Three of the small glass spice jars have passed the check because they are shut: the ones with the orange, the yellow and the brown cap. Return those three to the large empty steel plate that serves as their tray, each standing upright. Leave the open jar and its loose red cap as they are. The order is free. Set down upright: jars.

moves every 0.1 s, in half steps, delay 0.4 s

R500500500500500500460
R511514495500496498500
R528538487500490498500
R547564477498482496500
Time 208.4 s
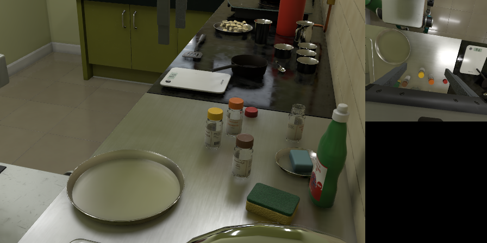C528 R495568484500600500526500596128e413471465

R560584471499474494500
R568594468499468490500
R570598466499466488500
R572600466499464488500
R574600466499466488500
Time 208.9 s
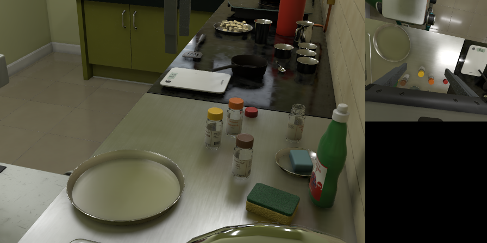C528 R500575482501600500520500598118e417474465

R568592469499470490500
R560580471499478492500
R543560479500486496500
R528540485
R515522494
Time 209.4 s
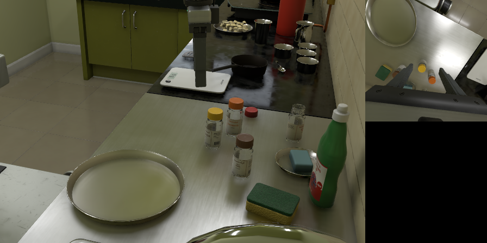C528 R514594475508600500497500600088e429484463

hold
hold
hold
hold
R504532500
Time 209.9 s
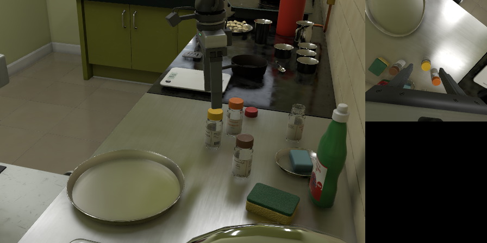C528 R521604472510600501489500599088e436492460

R508566501
R512596501
R514606502
R512600503
R510590503
R508570501
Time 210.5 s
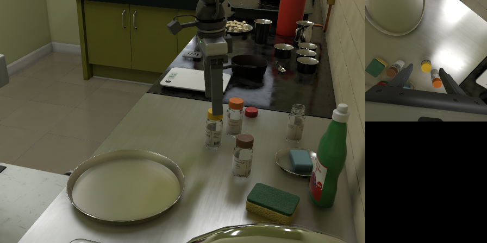C528 R522610472510600501489500599088e438495460

R506550501500500498460
R504530500500500498460
R502518500500500498460
R502508500500500500460
R500504500500500500460
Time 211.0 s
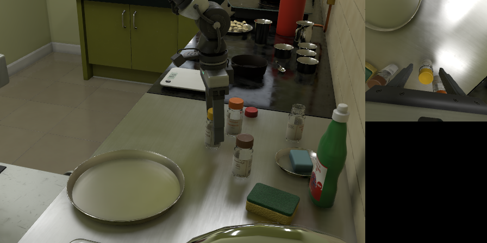C528 R524627473510600501489500599088e445506461

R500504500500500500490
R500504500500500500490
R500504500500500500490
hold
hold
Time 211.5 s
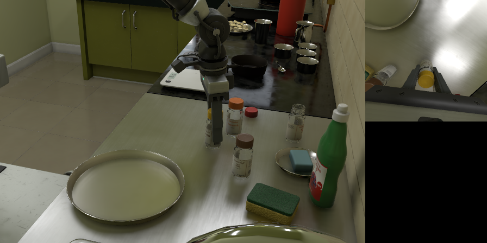C528 R524630473510599501489500599042e446509461

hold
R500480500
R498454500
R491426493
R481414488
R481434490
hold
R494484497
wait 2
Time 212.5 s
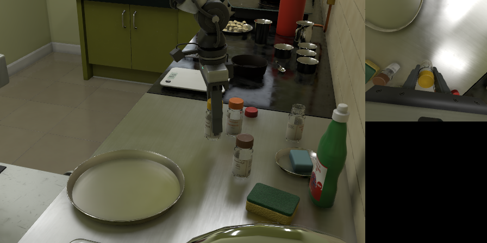C528 R523621472511599501489500599042e443502460

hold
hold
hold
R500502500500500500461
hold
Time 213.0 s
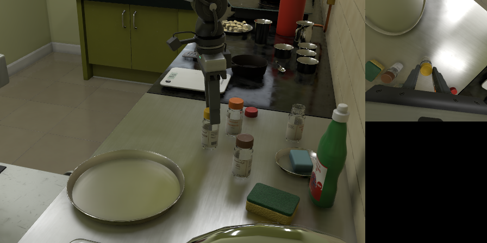C528 R522616471510599501489500599042e441499460

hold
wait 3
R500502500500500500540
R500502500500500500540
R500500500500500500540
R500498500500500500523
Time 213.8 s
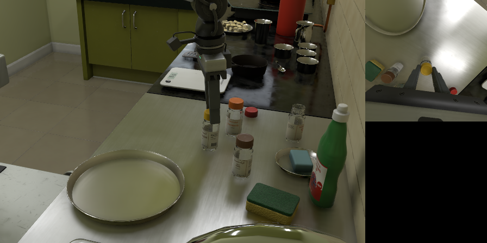C528 R522616471510599501489500599038e441499460

hold
R500500500
R500504500
R498524500
R498548500
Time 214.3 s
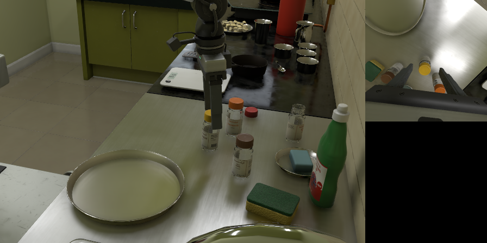C528 R522617471510599501489500599089e441499460

R498564500
R500566500
R502554500
R502542500500500500460
R502526500500500500460
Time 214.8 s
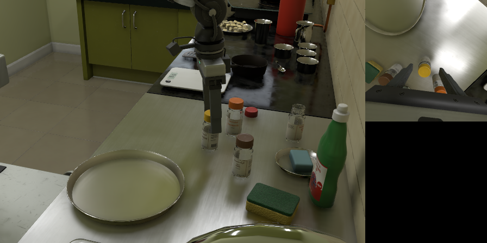C528 R521621471510599501489500599089e441500460

R502516500500500500460
R502506500500500500460
R500504502500500500460
R500504500500500500490
R500504500500500500490
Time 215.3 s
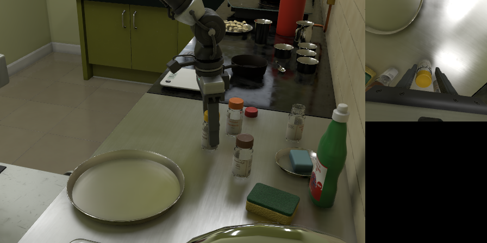C528 R522630471510599501489500599051e445506460

R500504500500500500490
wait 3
R500478500
R498454500
R491424495
R481414490
R481434490
R487462492
hold
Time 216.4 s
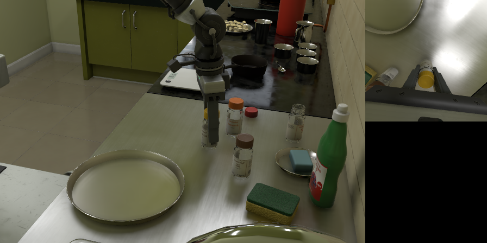C528 R522628471510599501489500599041e444505460

hold
hold
R500498500
R494498497
R468494480500504500500
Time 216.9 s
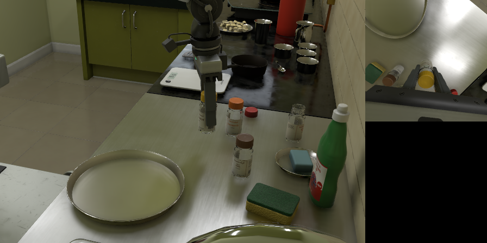C528 R519617469510599501489500599041e439497459

R436490459500508500500
R404488439500514500500
R383488428500518500500
R372492421500522500500
R368494419500524500500
R365500416500526502500
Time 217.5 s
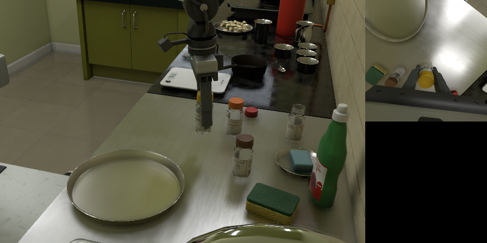C528 R515616467510599501491500600041e437494458

R366504418500526502500
R366510418500524502500
R370516421500522502500
R383528430500518502500
R400542440500516502500
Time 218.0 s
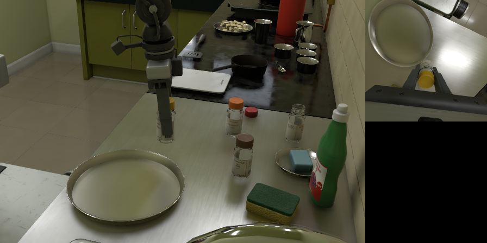C528 R492615452511599500505500600041e424479452

R427554455
R451560470
R474556485
R487546494
R494530497
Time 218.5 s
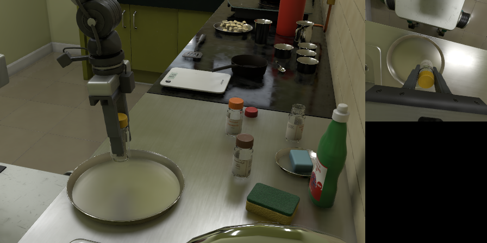C528 R468619437511599498520500598041e415472446

hold
hold
hold
hold
R500502500500500500531
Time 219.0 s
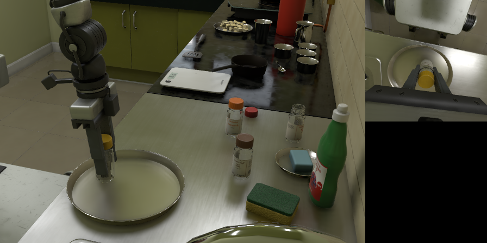C528 R461629433510599498522500598041e421477442

hold
hold
hold
hold
hold
R500482500
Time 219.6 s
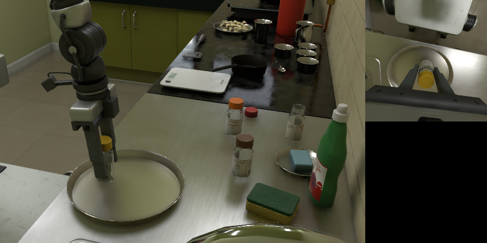C528 R461629433510599498522500598062e421477442

R500448500
R502410500
R502382502
R515374512500498498500
R537382528500496496500
R565408550499490492516
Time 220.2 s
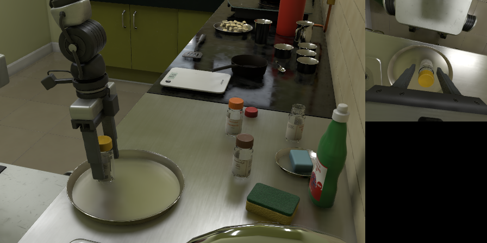C528 R461627433510599498522500598072e419476442

R589444569499486488500
R606476580500482486500
R613496587500480482500
R617506590500478480500
R618508592501478478500
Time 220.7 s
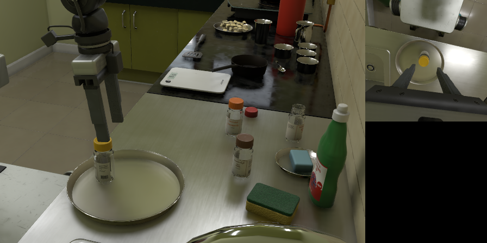C528 R466605436512599498520500598072e403465447

R620510592501478478500
R620510592501476478500
R618510592501476478500
R618508592501476478500
R619508590501478478500
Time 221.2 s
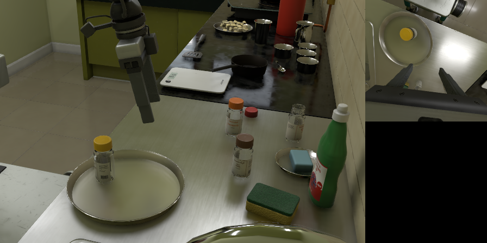C528 R487602453523597500507498600088e411469452

R616508592500480480500
R609510587500484482500
R598508578500486486500
R576506559499490490500
R548504538
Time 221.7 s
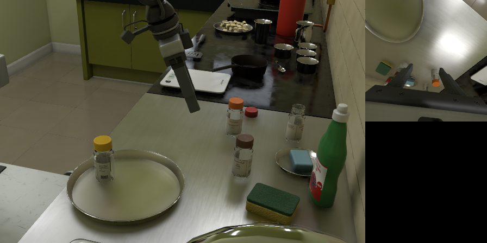C528 R511604471537593505490499600088e422477458

R526502519500498496500
hold
hold
hold
hold
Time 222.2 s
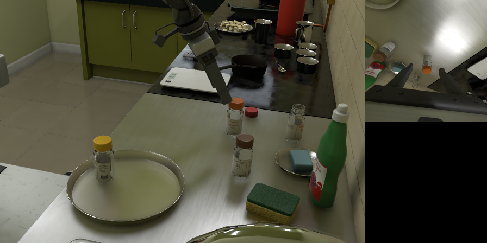C528 R528606485544590508481500598088e431486464

R516528504
R529558507
R543584511
R547594509
R543588509
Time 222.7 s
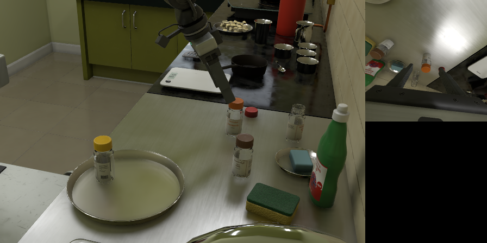C528 R530606486545589508481500598088e431487465

R538578506
R530560505
R524542505500500498460
R516526502500500498460
R508514501500500498460
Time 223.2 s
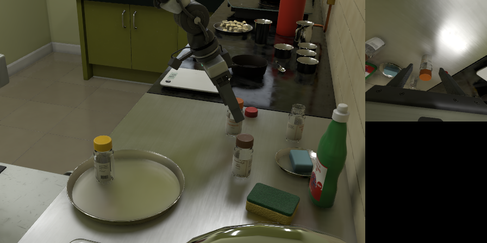C528 R538622488544589508481500598088e440500467

R502508500500500500460
R500504500500500500460
R500502500500500500490
R500502500500500500490
R500502500500500500490
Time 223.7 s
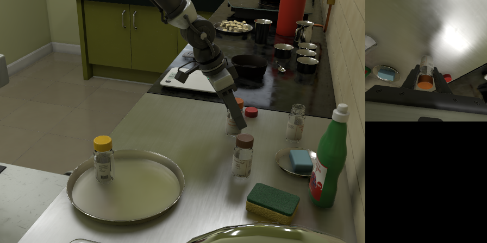C528 R542629489545589509481500598042e445508468

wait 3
R500478500
R498452500
R493424493
R486416484
R486434484
hold
hold
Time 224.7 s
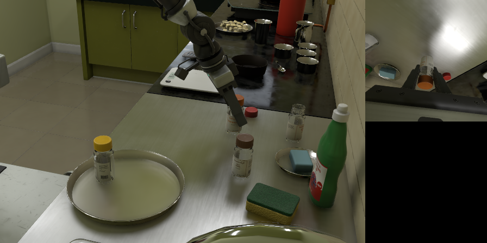C528 R541625489545589509481500598042e444506468

hold
hold
hold
R477494475500504500500
R450490448500508500500
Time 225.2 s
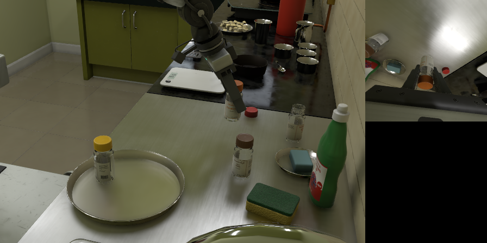C528 R539615487545589509481500598042e440498465

R424488421500514500500
R410490405500518500500
R403492398500520502500
R399494396500522502500
R397496394500524502500
R395500393500524502500
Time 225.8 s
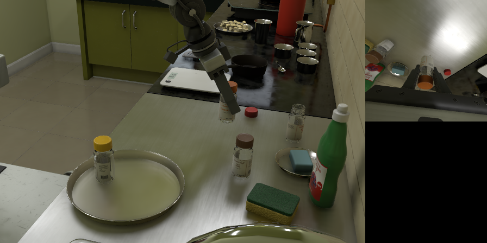C528 R534614480545589507485500599042e436493463

R395504393500524502500
R397508394500524500500
R399514398500522500500
R404520403500520500500
R413532412500516502500
